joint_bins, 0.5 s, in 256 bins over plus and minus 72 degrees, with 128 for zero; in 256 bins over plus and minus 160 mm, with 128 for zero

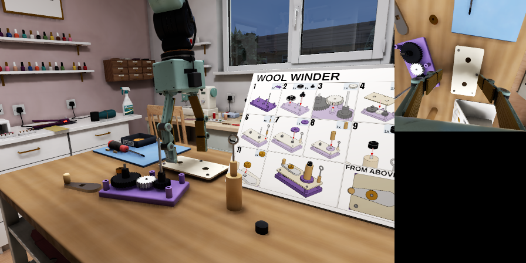R joints -8 44 104 -8 35 -67, 779 72 64, -4 -8 -100, 99 -16 -3, 116. Torso joints 160. Base. Camera 208 -296 270, 84 49 -22, 50 -87 -4

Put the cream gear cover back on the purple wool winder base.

131 131 126 137 125 117 168 128 128 128 128
